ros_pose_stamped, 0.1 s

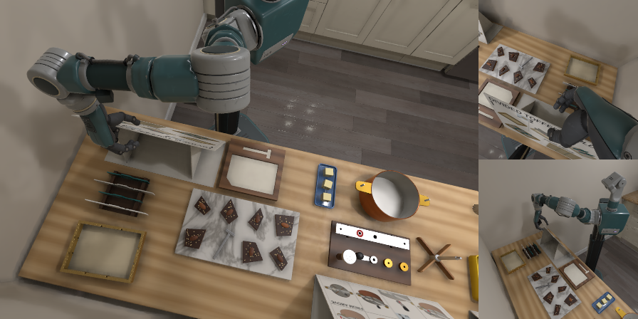R 109 -511 309, 0 59 -81, 53 -69 -50, 39, tips 15 20 125, 24 74 126, 6 74 125, -10 40 66, -21 39 60. Base. Camera 491 -525 935, -23 28 -93, 64 76 7
pose: {position: {x: 0.1092, y: -0.5107, z: 0.3092}, orientation: {x: -0.914, y: -0.261, z: -0.087, w: 0.297}}
gripper: {position: 0.0394}
thumb: {thumb_x: 0.0147, thumb_y: 0.0196, thumb_z: 0.1245}
index: {index_x: 0.0237, index_y: 0.0736, index_z: 0.1256}
middle: {middle_x: 0.0059, middle_y: 0.0743, middle_z: 0.1249}
ring: {ring_x: -0.0100, ring_y: 0.0403, ring_z: 0.0661}
little: {little_x: -0.0214, little_y: 0.0393, little_z: 0.0600}
base: {forward: 0.0000, left: 0.0000, turn_left: 0.000}

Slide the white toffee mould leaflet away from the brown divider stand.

pose: {position: {x: 0.1016, y: -0.5014, z: 0.2906}, orientation: {x: -0.917, y: -0.254, z: -0.085, w: 0.297}}
gripper: {position: 0.0295}
thumb: {thumb_x: 0.0147, thumb_y: 0.0254, thumb_z: 0.1245}
index: {index_x: 0.0237, index_y: 0.0676, index_z: 0.1256}
middle: {middle_x: 0.0059, middle_y: 0.0704, middle_z: 0.1258}
little: {little_x: -0.0211, little_y: 0.0393, little_z: 0.0602}
